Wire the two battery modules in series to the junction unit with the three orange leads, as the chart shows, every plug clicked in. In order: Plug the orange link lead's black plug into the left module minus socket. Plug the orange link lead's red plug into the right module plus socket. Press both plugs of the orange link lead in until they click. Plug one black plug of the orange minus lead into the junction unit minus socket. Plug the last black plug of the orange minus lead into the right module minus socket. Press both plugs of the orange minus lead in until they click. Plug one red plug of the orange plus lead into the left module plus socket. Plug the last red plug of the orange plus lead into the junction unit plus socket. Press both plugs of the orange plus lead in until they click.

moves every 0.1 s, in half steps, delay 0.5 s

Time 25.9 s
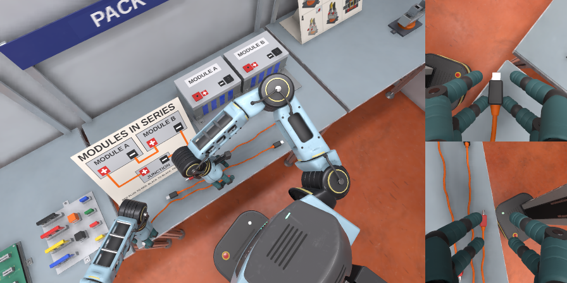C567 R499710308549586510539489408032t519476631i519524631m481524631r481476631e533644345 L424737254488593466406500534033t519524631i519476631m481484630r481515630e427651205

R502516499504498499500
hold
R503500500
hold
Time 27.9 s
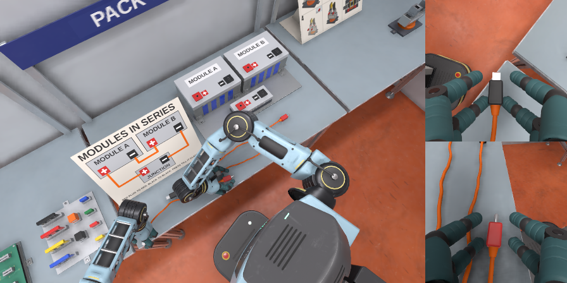C567 R501745312566567534546500411032t519476631i519524631m481524631r481476631e514664333 L424737254488593466406500534033t519524631i519476631m481484630r481515630e427651204

Rm500480492r500520492
Rm500481492r500519492
Rm500481491r500519491
hold
hold
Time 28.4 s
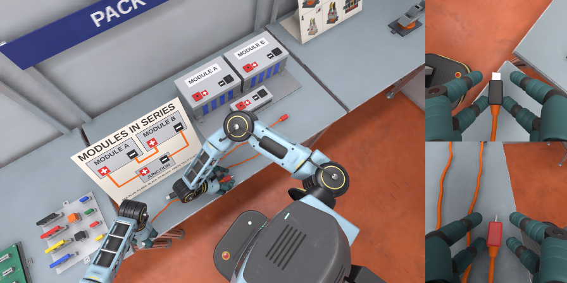C567 R501745312566567534547499412032t519476631i519524631m481518631r481482631e514664333 L424737254488593466406500534033t519524631i519476631m481484630r481515630e427651204

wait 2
R506480498497500510500 L505480496508500497500
R506460498492500519500 L505460494514500495500
R504434505484498532500 L506436495524502492500
R495416514480494543500 L506424501530506487500
R480404530478490550500 L503416518535512483500
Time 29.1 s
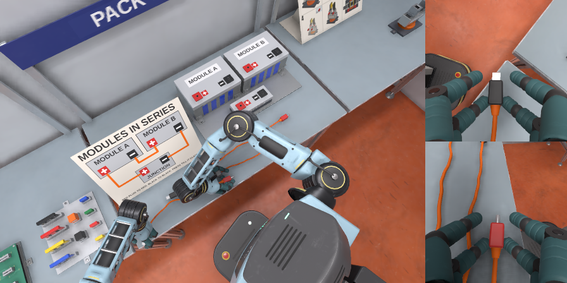C567 R501745312566567534547499412032t519476631i519524631m481515630r481485630e514664333 L424737254488593466406500534033t519524631i519476631m481484630r481515630e427651204

R464400545474488552500e610430555 L501418532537516482500
R450400553472488552500 L501418544537516482500
R444402552472488552500 L503420550535518481500
R444406548475488549500 L506424554535518481500
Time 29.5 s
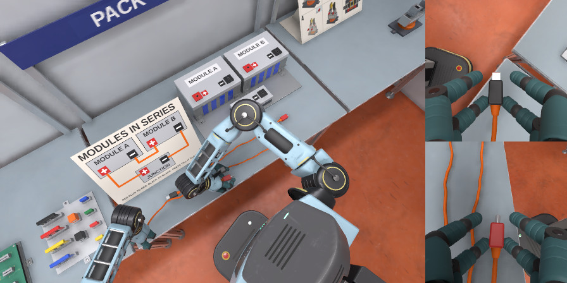C567 R501737313555578530548500412032t519476631i519524631m481515630r481485630e519658338 L424729254491597476406500535033t519524631i519476631m481484630r481515630e427649197

R446414538477488545500 L509432551533516480500
R455432527481490537500 L510444543526512485500
R466450518485494527500 L507460532519508488500
R480472510491498514500 L505476519512506493500
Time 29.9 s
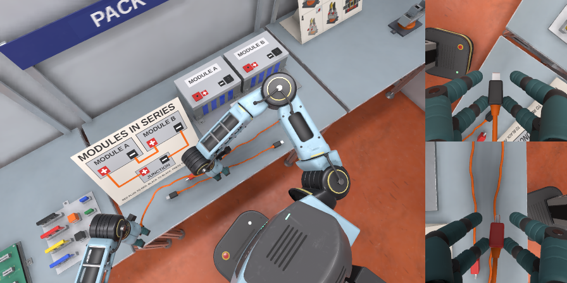C567 R493720320524595518554502416032t519476631i519524631m481515630r481485630e539645349 L424714260501600500410501543033t519524631i519476631m481484630r481515630e429647185

hold
R500496500500500503500
hold
hold
